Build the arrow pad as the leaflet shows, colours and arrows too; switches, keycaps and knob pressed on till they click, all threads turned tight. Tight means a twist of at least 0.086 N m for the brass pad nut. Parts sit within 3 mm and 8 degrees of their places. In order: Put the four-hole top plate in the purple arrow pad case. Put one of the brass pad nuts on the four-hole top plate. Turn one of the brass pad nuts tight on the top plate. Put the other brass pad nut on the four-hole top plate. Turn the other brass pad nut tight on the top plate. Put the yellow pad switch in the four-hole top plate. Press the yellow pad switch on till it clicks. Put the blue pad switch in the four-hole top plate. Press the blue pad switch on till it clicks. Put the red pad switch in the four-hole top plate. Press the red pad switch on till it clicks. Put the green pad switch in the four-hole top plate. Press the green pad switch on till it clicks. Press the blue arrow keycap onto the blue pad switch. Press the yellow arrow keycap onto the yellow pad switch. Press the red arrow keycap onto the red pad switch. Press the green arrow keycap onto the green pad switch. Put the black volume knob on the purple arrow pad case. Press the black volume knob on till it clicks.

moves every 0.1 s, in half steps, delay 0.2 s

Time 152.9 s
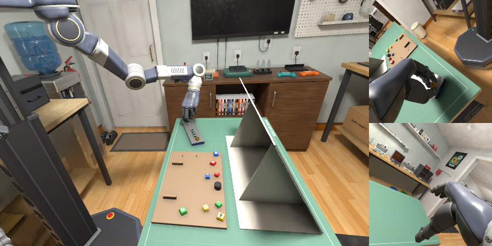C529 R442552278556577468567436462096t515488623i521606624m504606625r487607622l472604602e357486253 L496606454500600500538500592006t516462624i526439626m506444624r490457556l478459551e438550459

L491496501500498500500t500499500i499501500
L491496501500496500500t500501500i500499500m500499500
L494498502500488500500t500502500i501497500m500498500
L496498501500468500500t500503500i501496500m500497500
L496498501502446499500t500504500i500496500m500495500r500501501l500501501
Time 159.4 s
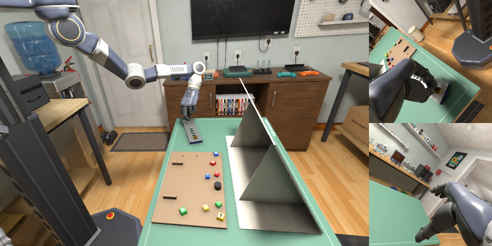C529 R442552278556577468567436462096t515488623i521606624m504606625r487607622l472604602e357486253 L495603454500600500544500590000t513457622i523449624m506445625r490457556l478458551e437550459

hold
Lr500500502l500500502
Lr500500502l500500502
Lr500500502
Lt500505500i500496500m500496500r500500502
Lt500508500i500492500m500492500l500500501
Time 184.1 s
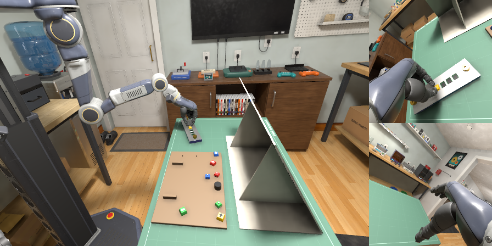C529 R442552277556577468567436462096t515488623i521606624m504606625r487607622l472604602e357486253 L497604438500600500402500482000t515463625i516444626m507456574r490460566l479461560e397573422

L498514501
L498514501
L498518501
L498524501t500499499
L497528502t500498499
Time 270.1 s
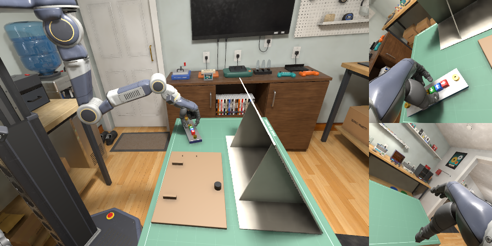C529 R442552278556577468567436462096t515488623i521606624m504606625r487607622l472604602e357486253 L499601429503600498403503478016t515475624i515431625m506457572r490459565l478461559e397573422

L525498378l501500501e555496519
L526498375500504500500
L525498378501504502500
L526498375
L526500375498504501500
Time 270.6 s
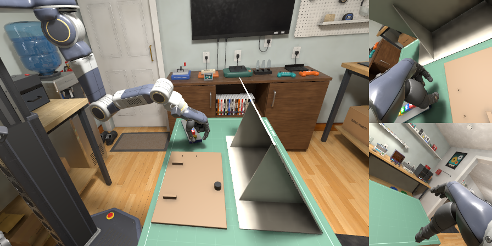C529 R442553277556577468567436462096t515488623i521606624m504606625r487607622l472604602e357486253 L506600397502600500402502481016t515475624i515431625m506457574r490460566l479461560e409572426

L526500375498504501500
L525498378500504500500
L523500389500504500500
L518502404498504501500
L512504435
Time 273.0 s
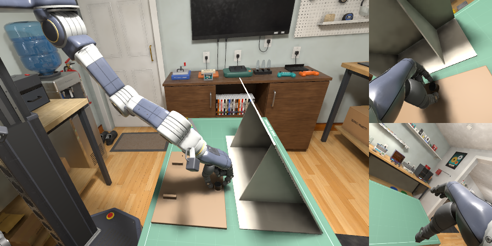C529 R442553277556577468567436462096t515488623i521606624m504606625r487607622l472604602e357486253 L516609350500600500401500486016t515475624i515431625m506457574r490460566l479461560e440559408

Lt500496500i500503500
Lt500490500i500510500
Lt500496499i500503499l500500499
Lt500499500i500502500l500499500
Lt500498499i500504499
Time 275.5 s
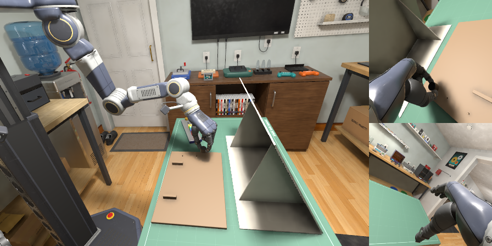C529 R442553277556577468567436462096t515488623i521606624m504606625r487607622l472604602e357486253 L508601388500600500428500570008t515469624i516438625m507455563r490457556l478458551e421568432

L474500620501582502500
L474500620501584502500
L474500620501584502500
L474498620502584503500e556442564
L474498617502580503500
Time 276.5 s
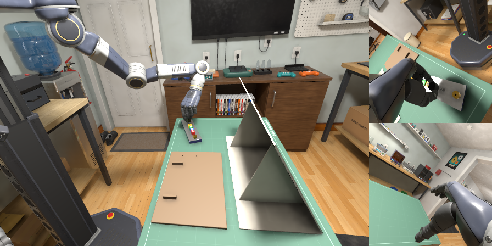C529 R442552278556577468567436462096t515488623i521606624m504606625r487607622l472604602e357486253 L496601447501600499557500582008t515469624i516438625m507455563r490457556l478458551e439549458

L498498501503502501500
hold
hold
hold
hold
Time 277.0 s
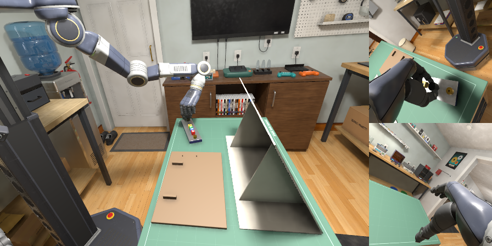C529 R442552278556577468567436462096t515488623i521606624m504606625r487607622l472604602e357486253 L496602449500600500562500578008t515469624i516438625m507455563r490457556l478458551e441547459

L497500499
L496500498
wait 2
L498500501496500505500
L501504502493500507500
L500506500494500506500
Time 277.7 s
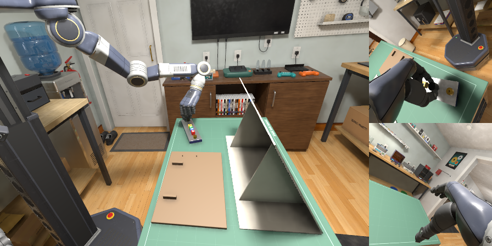C529 R442552278556577468567436462096t515488623i521606624m504606625r487607622l472604602e357486253 L495602449499600500562501578008t515469624i516438625m507455563r490457556l478458551e441547459

L497506499
L498508501
L498510501
L498508501
L497506499
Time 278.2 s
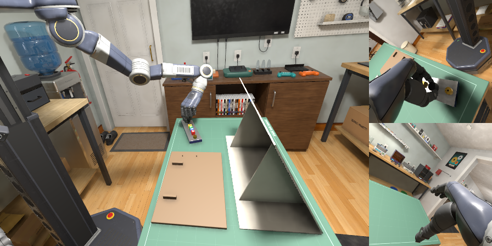C529 R442552278556577468567436462096t515488623i521606624m504606625r487607622l472604602e357486253 L496604449496600496562506578008t515469624i516437625m507455563r490457556l478458551e444545458

hold
hold
L498498501
hold
Lt502493498i501508497
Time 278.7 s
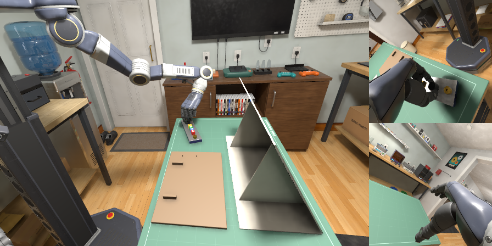C529 R442552278556577468567436462096t515488623i521606624m504606625r487607622l472604602e357486253 L496606449496600497562505578008t515469624i516437625m507455563r490457556l478458551e444545458

Lt500498499i500503499
Lt500501500i500499500
Lt499502500i500498500
Lt500503500i500497500
hold
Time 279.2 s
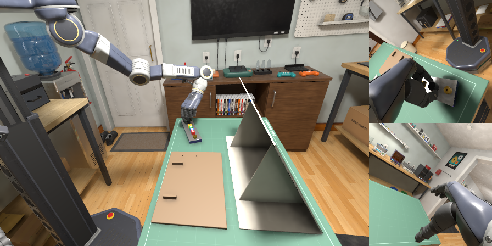C529 R442552278556577468567436462096t515488623i521606624m504606625r487607622l472604602e357486253 L496606449496600497562505578010t515470624i515436625m507455563r490457556l478458551e444545458

Lt500501500
Lt500501500i500499500m500501505r500502504l501502503
L497498499i500499500m500502507l500501503
L497488499501500497500t500501501m500502507r500502507l500501504
L497478499504500495500t500501501r500500504l500501502
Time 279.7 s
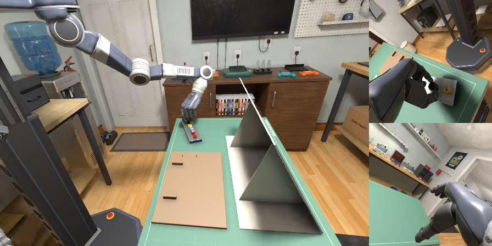C529 R442552278556577468567436462096t515488623i521606624m504606625r487607622l472604602e357486253 L496606449496600497562505578013t515473624i515433625m507456566r490458558l478459553e444545458

L496474501506500494500m500500502r500500504l500500502
L494476499504500495500m500500502l501502503
L496486498r500500502
L497494499502500499500m499499502r500500502l501501503
Lr500501501
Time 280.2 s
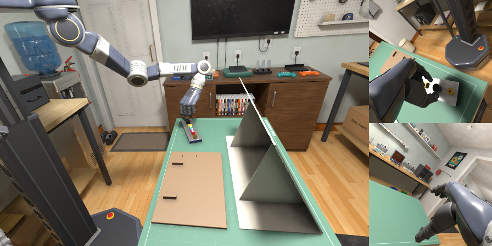C529 R442552278556577468567436462096t515488623i521606624m504606625r487607622l472604602e357486253 L495600449500600500562500578014t515474625i515432625m507458572r490459564l479461557e441547459

Lr500501501
Lt500495500i500504500m500499501
Lt500494500i500505500
Lt500494500i500505500
L500500500t500495500i500505500
Lt500495500i500505500
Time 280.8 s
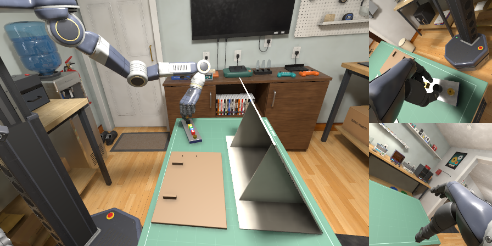C529 R442552278556577468567436462096t515488623i521606624m504606625r487607622l472604602e357486253 L495600449500600500562500578010t515470625i515435626m506456574r490460566l479461560e441547459

Lt500495500i500505500
Lt500498499i500502499
Lt500493498i501508498m500500499r500500499l500500499
Lt499499500i500502500m500501500r499500500l500499500
L497500499t500494498i501506498m500500499r500500499l500500499
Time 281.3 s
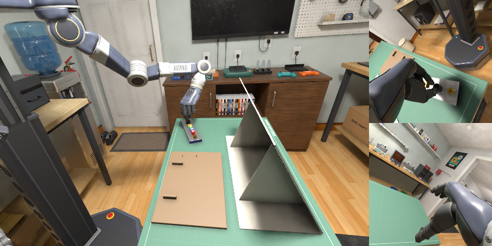C529 R442552278556577468567436462096t515488623i521606624m504606625r487607622l472604602e357486253 L496600449500600500562500578000t515463625i516442625m506456574r490460566l479461560e441547459

L497502499t501487495i502512495m500500497r500500497l500500498
Lt500502501i500498501m500500501r500500501l500500501
L497502499
L497502499m500500502r500500502
L497502499
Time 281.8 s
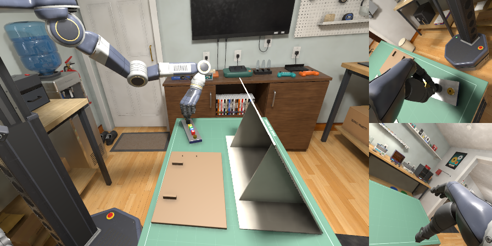C529 R442552278556577468567436462096t515488623i521606624m504606625r487607622l472604602e357486253 L496601449500600500562500578000t515458623i517447624m506456572r490460564l479461558e441547459

L497506499
L498510501
L498514501
L498520501
L498524501
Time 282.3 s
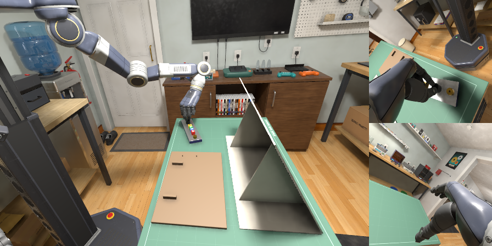C529 R442552278556577468567436462096t515488623i521606624m504606625r487607622l472604602e357486253 L495602449500600500562500578000t515462625i516444626m506457574r490460566l479461560e441547459

L499530503500500500500i499500500
L501532504
Li499499501
L501526504t501499499i499498501
L501516504
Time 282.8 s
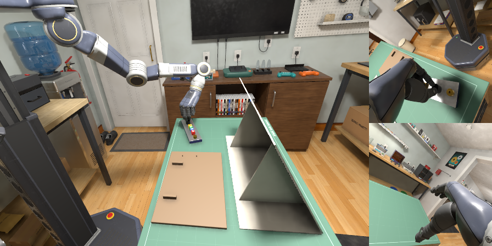C529 R441553277556577469567436462096t515488623i521606624m504606625r487607622l472604602e357486253 L495603448500600500563500578000t515463625i516445625m506457574r490460566l479461560e442547458

L501504504
L501490504
L499480503i499498501
L496476501
L494482499i500501500
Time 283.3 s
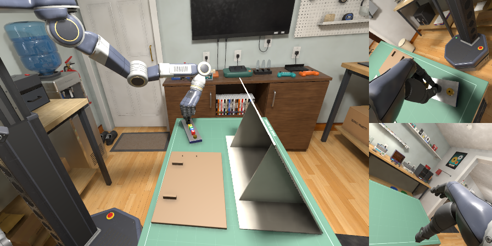C529 R442553278556577468567436462096t515488623i521606624m504606625r487607622l472604602e357486253 L496602449500600500563500578000t515462624i516444626m506457574r490460566l479461560e441547459

hold
Li500501499
hold
Lt500504501i500496500
Lt500513501i499487500
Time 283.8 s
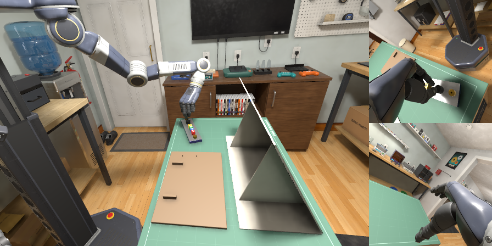C529 R442552278556577468567436462096t515488623i521606624m504606625r487607622l472604602e357486253 L495599449500600500562500578000t515462624i516444626m506456574r490460566l479461560e441547459

hold
hold
hold
hold
hold
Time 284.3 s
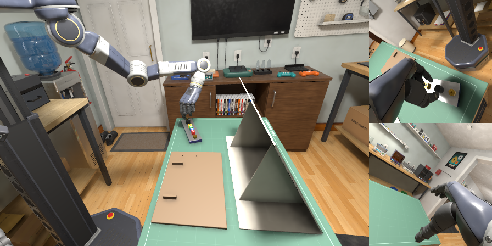C529 R442552278556577468567436462096t515488623i521606624m504606625r487607622l472604602e357486253 L495599449500600500563500578015t515474625i515432626m506456574r490460566l479461560e441547459

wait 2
L498502501
L498506501
L499510498
L499512498
L497518499
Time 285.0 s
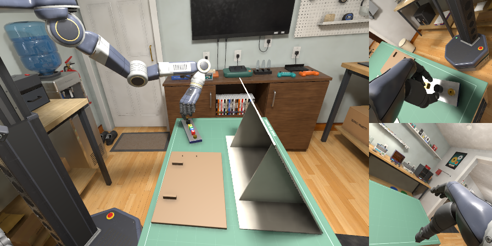C529 R442552278556577468567436462096t515488623i521606624m504606625r487607622l472604602e357486253 L495600449500600500563500578016t515475625i515432626m506456574r490460566l479461560e441547459

L497522502
L498522501
L497518499
L497510499
hold
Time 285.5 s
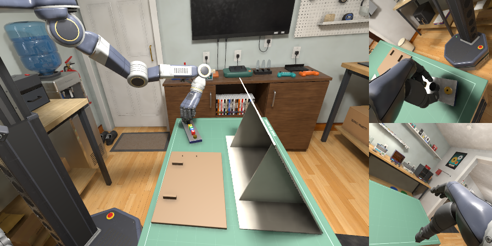C529 R442552278556577468567436462096t515488623i521606624m504606625r487607622l472604602e357486253 L496605449500600500562500578016t515475625i515432626m506456574r490460566l479461560e442547458

hold
hold
Lt500493500i500506500
hold
Lt500493500i500506500
Lt500498499i500502499
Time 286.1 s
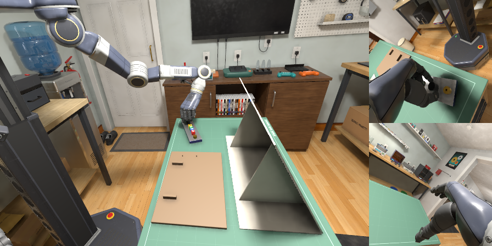C529 R442552278556577468567436462096t515488623i521606624m504606625r487607622l472604602e357486253 L495606449500600500563500578011t515472625i515434626m506456574r490460566l479461560e442548458

Lt500494498i501507498m500500499r500500499l500500499
Lt501489496i502511496m500500497r500500497l500500497
Lt501486496i502514496l501500497
Li502513496m500500497r500500497
Lm500500497r500500497l501499498
Lm500500497l501500498
Lm500500497r500500497l500500498
L497496499m500500497r500500497l500500498
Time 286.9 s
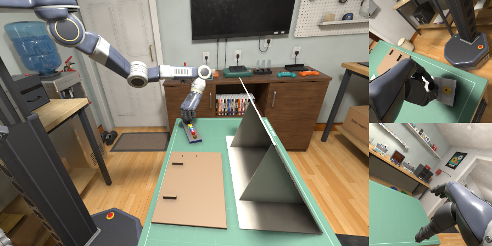C529 R442552278556577468567436462096t515488623i521606624m504606625r487607622l472604602e357486253 L495606449500600500563500578007t515469624i516437625m506456570r490460562l479460556e441548458

L497494499
Lm500500497r500499497l500499498
L497494499e502492506
Lm500500497l500499498e503492505
hold
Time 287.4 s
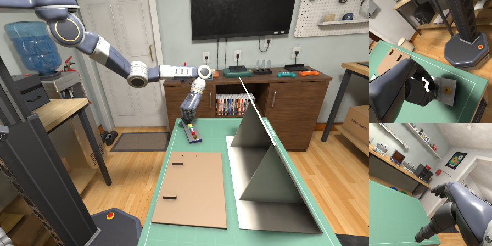C529 R442552278556577468567436462096t515488623i521606624m504606625r487607622l472604602e357486253 L495606449500600500563500578007t515469624i516437625m506456565r490460558l479460553e441548458

Lm500499498r500499499l500499499
hold
Lt501493498i501506498
Lt500501500i500501500m500501501r500501501l500501500
Lt500502500i500499500
Lt500503500i500498500
Lt500503500i500496500
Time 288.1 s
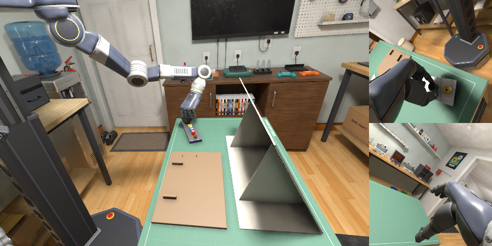C529 R442552278556577468567436462096t515488623i521606624m504606625r487607622l472604602e357486253 L495606449500600500563500578009t515470625i516436626m507456563r491459557l478459551e441547458

Lt500508500i500492500m500500503r500500502l501500501
Lt500514500i500486500m500500506l501501503
Li500489500m500500506r500500505
Lm500500506l500501505
Lm500500505l500501504
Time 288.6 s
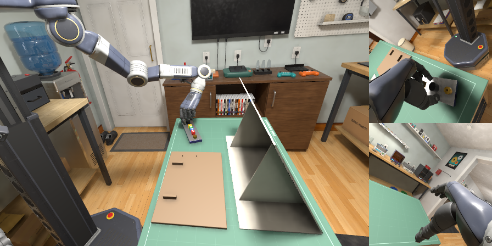C529 R442552278556577468567436462096t515488623i521606624m504606625r487607622l472604602e357486253 L495606449500600500563500578026t515481625i516424626m507456568r491460559l479460553e441547459

Lr500500502l500500504
Lr500500502
L500496500
L500492500m500500501r499500502
L498484501500498500500
L496472505498492501500
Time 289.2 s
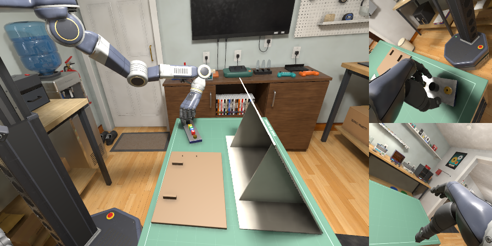C529 R442552278556577468567436462096t515488623i521606624m504606625r487607622l472604602e357486253 L496605449500600500563500578033t515486624i516421626m507456574r491460564l478461559e442547459

L497464509497480502500r500500501
L497464517493466504500
L495470525489452505500
L495474529486444504500
L495476532486440504500
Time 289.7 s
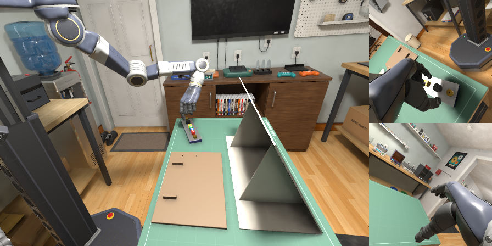C529 R442552278556577468567436462096t515488623i521606624m504606625r487607622l472604602e357486253 L495598451498600497550503586033t515486624i516421626m507456574r490460566l478460559e439547461

L495478532485438503500
L495478532484438501500
L494478530484440498500
L494478530486440497500e450532493
L492478532486438497500
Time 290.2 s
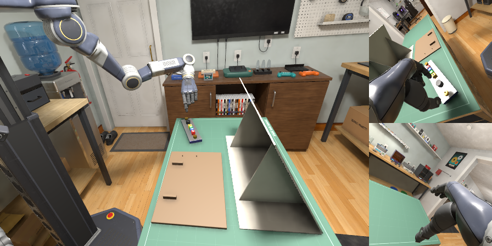C529 R442552278556577468567436462096t515488623i521606624m504606625r487607622l472604602e357486253 L495592459501598482496518598033t515486624i516421626m507456574r490460566l478460559e429552463

L492478532487438494500
L491478530487440492500
L491478530489440491500
L492478527490440488500
L492478527490440488500
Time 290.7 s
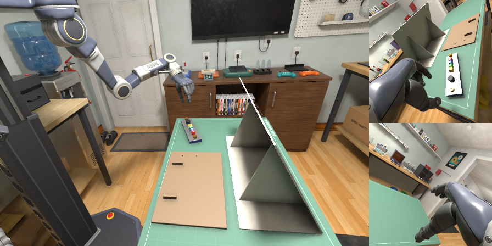C529 R442552278556577468567436462096t515488623i521606624m504606625r487607622l472604602e357486253 L494586467518595475444531577033t515486624i516421626m507456574r490460566l478460559e416562456

L493478526491438487500
L493478526494438487500
L490478525496440486500
L493480526497440485500
L495480525499438484500
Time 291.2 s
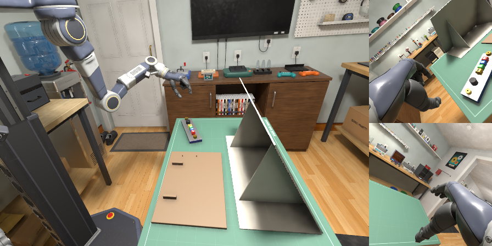C529 R442552278556577468567436462096t515488623i521606624m504606625r487607622l472604602e357486253 L493580475541590484416544531033t515486624i516421626m507456574r490460566l478460559e405570439

L494480523500438486500
L494480523503438486500
L497480524505440485500
L497482524506444487500
L498484518507454488500
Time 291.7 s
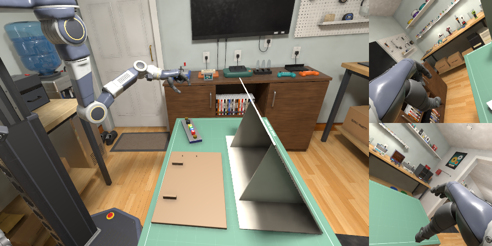C529 R442553277556577468567436462096t515488623i521606624m504606625r487607622l472604602e357486253 L492574483555583512419556481033t515486624i516421626m507456574r490460566l478460559e396573419

L500486512506466491500
L500492507504480495500
hold
L499500503500498500500
hold
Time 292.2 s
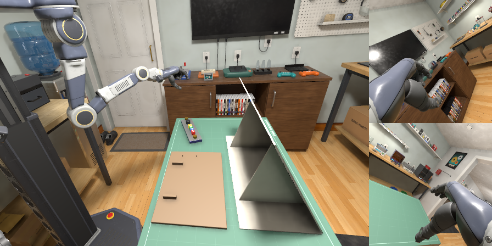C529 R442553277556577468567436462096t515488623i521606624m504606625r487607622l472604602e357486253 L492570488553577537437564456033t515486624i516421626m507456574r490460566l478460559e391572412

hold
hold
hold
hold
hold
